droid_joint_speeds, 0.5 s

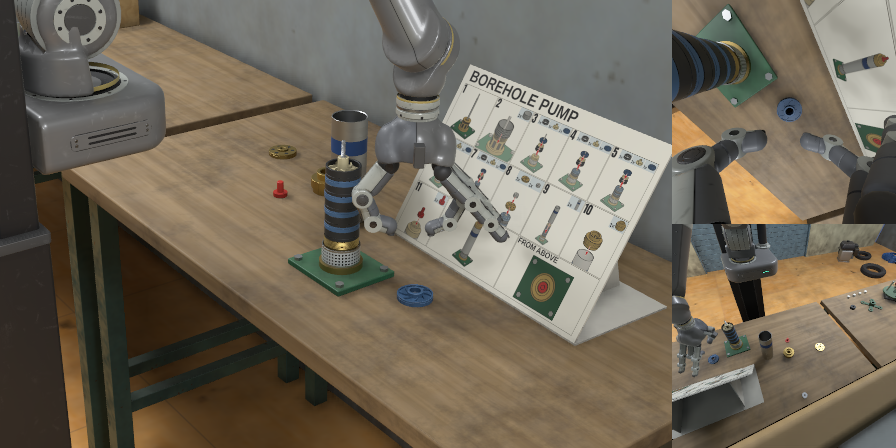R joints 9 41 -34 117 25 38 -40, 423 -304 108, -4 -4 -100, 81 -59 -1, 39, tips 0 -33 158, 30 125 157, 0 30 160, -30 125 157. Torso joints 794. Base. Camera -523 -1358 806, 55 71 -44, 80 -60 2

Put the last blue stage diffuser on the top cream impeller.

[0.11, 0.27, 0.04, -0.12, 0.43, -0.01, 0.29, 0.74, 0.000, 0.000, 0.000, 0.000, 0.000, 0.000, 0.000, 0.000, 0.000, 0.000, 0.000, 0.000, 0.001, 0.000, 0.000, 0.000]
